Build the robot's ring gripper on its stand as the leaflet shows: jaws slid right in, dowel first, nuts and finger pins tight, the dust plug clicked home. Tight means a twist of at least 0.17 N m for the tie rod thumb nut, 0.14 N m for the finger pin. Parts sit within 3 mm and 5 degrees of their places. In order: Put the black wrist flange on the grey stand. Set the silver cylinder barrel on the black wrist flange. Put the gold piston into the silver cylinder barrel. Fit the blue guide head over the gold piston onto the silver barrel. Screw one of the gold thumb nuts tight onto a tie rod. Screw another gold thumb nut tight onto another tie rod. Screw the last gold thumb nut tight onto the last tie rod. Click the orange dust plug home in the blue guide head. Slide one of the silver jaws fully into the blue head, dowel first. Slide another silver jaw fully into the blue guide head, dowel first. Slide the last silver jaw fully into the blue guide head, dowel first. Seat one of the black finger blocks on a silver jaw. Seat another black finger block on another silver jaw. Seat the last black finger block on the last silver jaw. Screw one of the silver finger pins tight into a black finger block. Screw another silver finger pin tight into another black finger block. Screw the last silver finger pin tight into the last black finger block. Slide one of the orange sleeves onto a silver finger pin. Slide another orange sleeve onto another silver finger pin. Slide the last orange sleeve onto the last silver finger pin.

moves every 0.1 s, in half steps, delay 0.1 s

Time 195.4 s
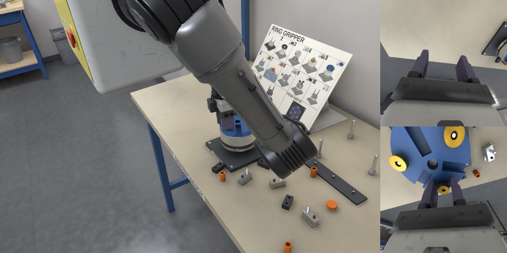C535 R516645449501600500535500406031e543607373 L495622531500600500541500409060e422548557

R502498501499386502500e559452524
R502498501500386500500
R502500501500386500500
R498500499499388502500
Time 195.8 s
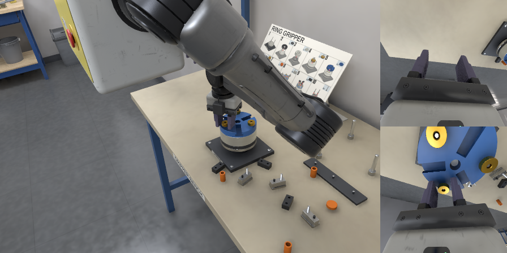C535 R516645449501600500592499462031e555598377 L495622531500600500541500409060e422548557

R498498499499386502500e544448532
R500498500500386500500
R502500501500386500500
R500500500499388502500
